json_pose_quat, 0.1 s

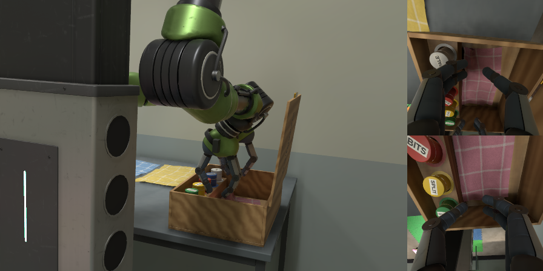R 287 -165 905, 0 0 -100, 3 -100 0, 26, tips 0 -22 145, 12 21 147, -12 21 146. L 478 -158 906, 1 0 -100, 4 -100 0, 26, tips 0 22 145, 12 -21 147, -12 -21 147. Base. Camera -559 -438 1200, 92 35 -18, 36 -93 5
{"right": {"position": [0.287, -0.165, 0.905], "rotation": [0.002, -1.000, -0.017, 0.000], "gripper": 0.026, "thumb": [0.000, -0.022, 0.145], "index": [0.012, 0.021, 0.147], "middle": [-0.012, 0.021, 0.146]}, "left": {"position": [0.478, -0.158, 0.906], "rotation": [0.000, 1.000, 0.018, 0.004], "gripper": 0.026, "thumb": [0.000, 0.022, 0.145], "index": [0.012, -0.021, 0.147], "middle": [-0.012, -0.021, 0.147]}, "base": [0.000, 0.000, 0.000]}

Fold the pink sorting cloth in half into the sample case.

{"right": {"position": [0.287, -0.164, 0.907], "rotation": [0.002, -1.000, -0.017, 0.001], "gripper": 0.027, "middle": [-0.012, 0.022, 0.146]}, "left": {"position": [0.478, -0.158, 0.907], "rotation": [0.003, 1.000, 0.018, 0.003], "gripper": 0.027, "middle": [-0.012, -0.022, 0.147]}}
